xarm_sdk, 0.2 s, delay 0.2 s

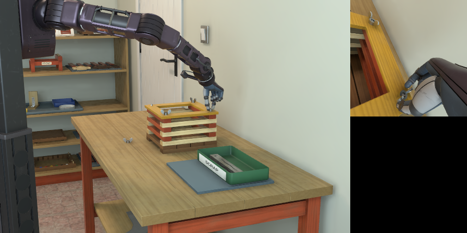R 516 -486 165, 0 0 -100, 100 -2 0, 14, tips 11 20 104, 13 57 105, 6 37 59, -8 34 53, -18 33 48. Base. Camera -1029 -1426 544, 79 57 -23, 58 -81 -1
arm.set_servo_cartesian([516.4, -486.2, 164.7, -179.9, -0.2, 89.0])
arm.set_gripper_position(146)
arm.move_thumb(11.3, 20.1, 104.2)
arm.move_index(13.5, 56.6, 104.6)
arm.move_middle(5.5, 36.5, 58.8)
arm.move_ring(-8.0, 34.0, 52.7)
arm.move_little(-17.8, 33.0, 47.7)
base.move(0.0, 0.0, 0.0)

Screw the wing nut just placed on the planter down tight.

arm.set_servo_cartesian([513.2, -488.4, 165.5, -179.6, 0.0, 77.4])
arm.set_gripper_position(71)
arm.move_thumb(13.3, 25.1, 103.2)
arm.move_index(13.5, 53.7, 104.1)
arm.move_middle(5.5, 36.6, 56.3)
arm.move_ring(-8.0, 35.0, 50.0)
arm.move_little(-17.8, 34.0, 45.0)
